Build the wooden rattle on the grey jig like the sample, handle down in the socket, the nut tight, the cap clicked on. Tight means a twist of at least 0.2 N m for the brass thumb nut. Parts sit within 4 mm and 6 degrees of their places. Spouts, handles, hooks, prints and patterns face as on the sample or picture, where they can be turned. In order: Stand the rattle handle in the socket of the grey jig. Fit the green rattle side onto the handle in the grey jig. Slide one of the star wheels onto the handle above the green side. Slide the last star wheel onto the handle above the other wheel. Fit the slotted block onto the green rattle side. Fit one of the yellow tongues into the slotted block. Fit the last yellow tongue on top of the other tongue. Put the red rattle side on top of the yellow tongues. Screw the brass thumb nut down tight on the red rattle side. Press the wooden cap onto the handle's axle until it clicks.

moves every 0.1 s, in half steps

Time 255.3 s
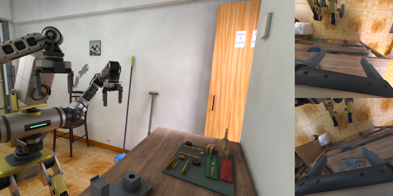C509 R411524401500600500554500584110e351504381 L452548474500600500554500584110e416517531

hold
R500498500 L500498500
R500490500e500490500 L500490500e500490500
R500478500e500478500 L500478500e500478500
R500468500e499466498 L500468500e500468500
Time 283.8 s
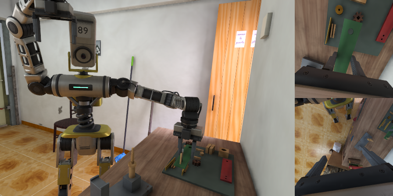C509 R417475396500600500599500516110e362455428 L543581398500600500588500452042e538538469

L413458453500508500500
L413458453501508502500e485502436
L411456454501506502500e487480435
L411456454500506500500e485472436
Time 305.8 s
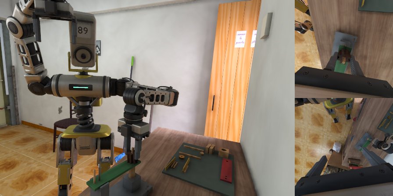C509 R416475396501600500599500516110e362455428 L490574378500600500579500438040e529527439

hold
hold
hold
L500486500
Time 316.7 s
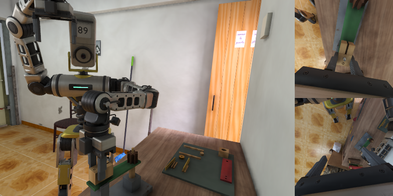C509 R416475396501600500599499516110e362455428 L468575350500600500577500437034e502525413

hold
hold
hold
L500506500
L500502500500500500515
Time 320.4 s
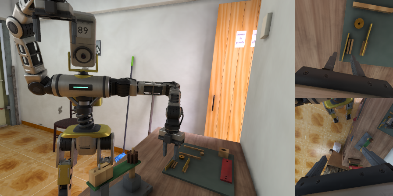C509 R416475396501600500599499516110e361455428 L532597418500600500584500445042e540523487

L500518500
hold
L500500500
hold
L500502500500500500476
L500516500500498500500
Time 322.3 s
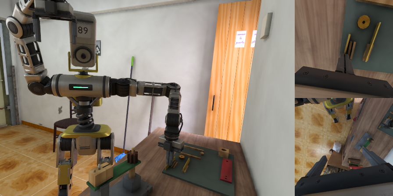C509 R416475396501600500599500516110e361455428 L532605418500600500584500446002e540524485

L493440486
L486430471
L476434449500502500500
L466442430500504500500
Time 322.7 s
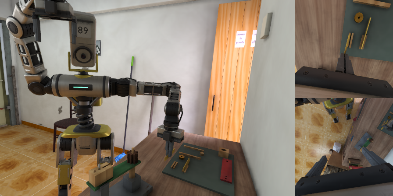C509 R416475396501600500599500516110e362455428 L529590411500600500584500446002e540524482

Re500502500 L461452419500504500500e498506417
L458458416
L454456418499504498500
L450458422
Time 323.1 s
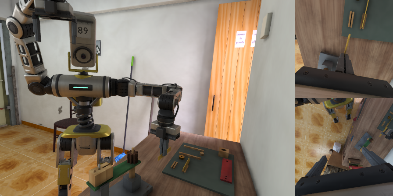C509 R416475396500600500599500516110e362455428 L519579393500600500582500443002e539525463

L445456427500504500500
L440454431
L436454435500504500500
L431452440
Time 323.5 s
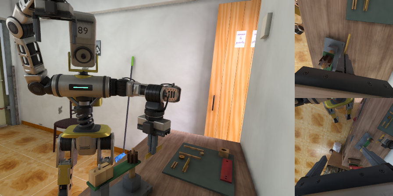C509 R416475396500600500599500516110e362455428 L506569378500600501581500441002e532523444

L427452449498504501500e459478433
L423452455498504501500e457476438
L419454461500504500500e451474439
L417460466500504500500
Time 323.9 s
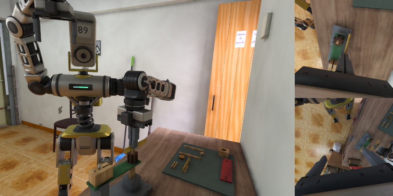C509 R416475396501600500599499516110e362455428 L489559367500600500579500439002e522518429

L432492475500504500500
L449528482
L473542491
L492536497
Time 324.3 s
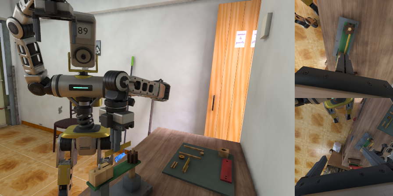C509 R416475396501600500599500516110e362455428 L478561363500600501578500437002e516519423

L500520500
hold
hold
L496510497500502500500
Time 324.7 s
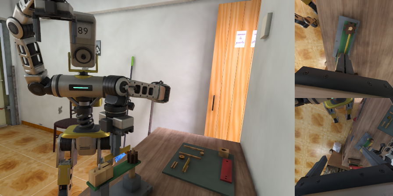C509 R416475396501600500599500516110e362455428 L478564363500600500578500437002e516521423

L495520494
L496522495
L499520498
L500520500
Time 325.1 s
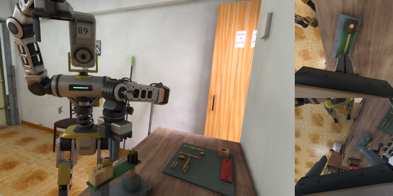C509 R416475396501600500599500516110e362455428 L477568362500600500577500437002e515523422

L500522500
L500524500
L500526500
L500526500
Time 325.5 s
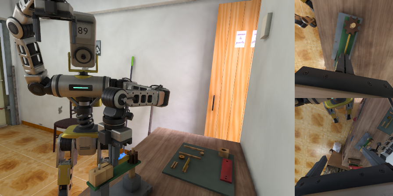C509 R416475396501600500599499516110e362455428 L477574362500600500577500437002e516525422

L500524500
L500524500
L500520500
L500518500
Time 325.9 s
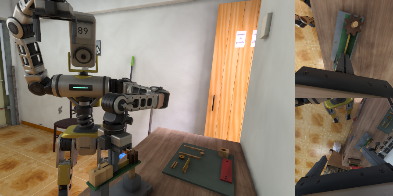C509 R416475397501600500599499516110e362455428 L477577362500600500577500437002e516527423

L500518500500500500500
hold
hold
L500510500
L500502500501500502522
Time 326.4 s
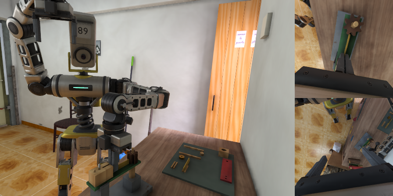C509 R416475396501600500599499516110e362455428 L477577362500600500577500437002e516527423

hold
L500500500500500500500
hold
L500494500
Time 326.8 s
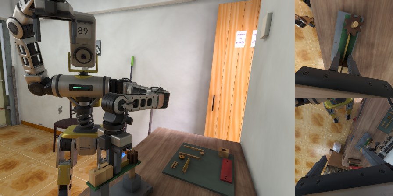C509 R416475396501600500599499516110e362455428 L477577362500600500577500437024e516527423

L503478501e504482503
L507458501500498500518
L521450501500486500500
L536456501502472499500
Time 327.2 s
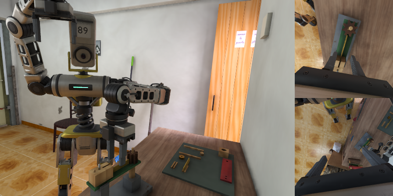C509 R416475396501600500599499516110e361455428 L479570362500600500580500440042e517523423

L552478502503456501500
L559500503503444501500
L569514505504438498500
L571520504504436498500
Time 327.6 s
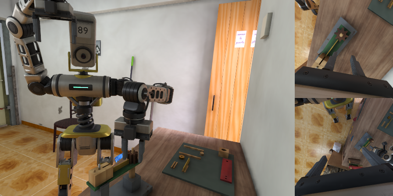C509 R416475396501600500599499516110e361455428 L494568363500600503598501482042e521522427

L571524506504436500500
L571524508504438500500e519502522
L570524513504438498500
L566522517502438499500
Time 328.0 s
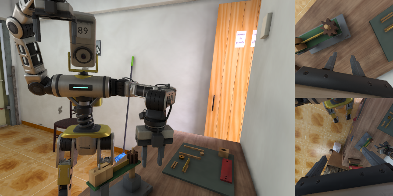C509 R416475396501600500599499516110e362455428 L510574365498600505595500530042e525524432

L561524522503436501500
L559524525503436501500
L556522529501438502500
L553522532502438504500
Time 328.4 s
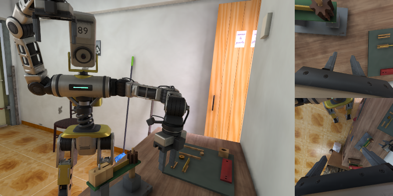C509 R416475396501600500599499516110e362455428 L522579371494600504570501571042e530526440

L550522536502436504500
L550522540504436503500
L547522542502438504500e522500547
L542522546501438502500e522496551
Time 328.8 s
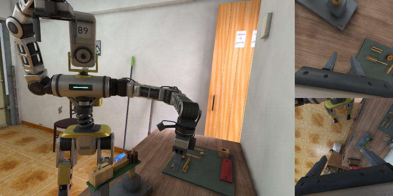C509 R416475396501600500599499516110e362455428 L533584380490599502529501596042e535528450

L541522549501438502500
L541522554502436504500
L540524561500436504500
L538524566499438503500
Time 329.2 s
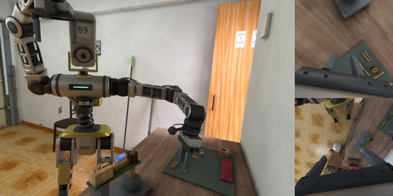C509 R416475396501600500599499516110e361455428 L542589393487599497480501598042e539527464

L534522570499438503500
L531522574497436504500
L530522577497436504500
L530522577499438503500
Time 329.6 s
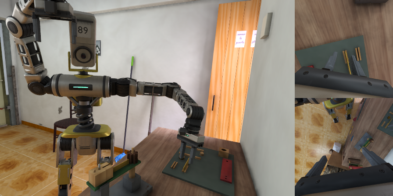C509 R416475396501600500599499516110e361455428 L549594410489599489437501577042e540524482

L528522573499440503500
L527520565499446503500
L521514548499460503500e494490543
L513510532499474503500
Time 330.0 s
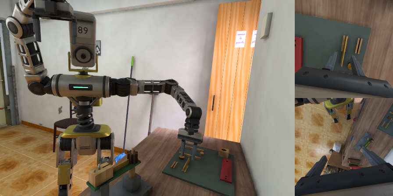C509 R416475396501600500599500516110e361455428 L554598422491598485413500550042e538519495

L505504515
L501502506502496499500
hold
L499500498
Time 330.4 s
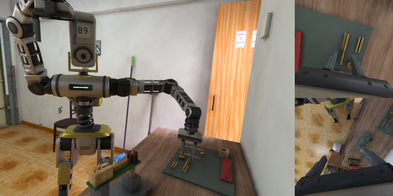C509 R416475396501600500599500516110e362455428 L554598424492599485411500547042e538519497

L499502498500502500476
L501516497
L499530498
L499532498
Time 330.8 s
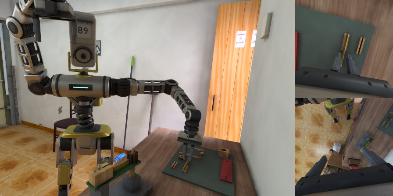C509 R416475396501600500599500516110e362455428 L554602423492599485412500547018e538520495

L500526500
L500516500
hold
hold
L500500500500500500482
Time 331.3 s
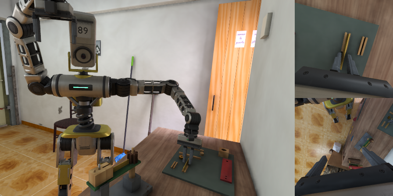C509 R416475396501600500599500516110e362455428 L554605423492599485412500547018e539520494

hold
hold
L498500501
L498496501
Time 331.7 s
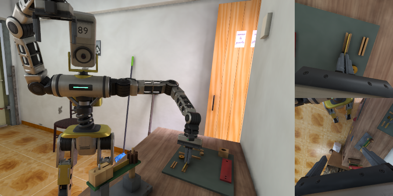C509 R417475396501600500599500516110e362455428 L554605423492599485412500547002e539520494

L498478501
L497454499
L494434496
L491424491500502500500
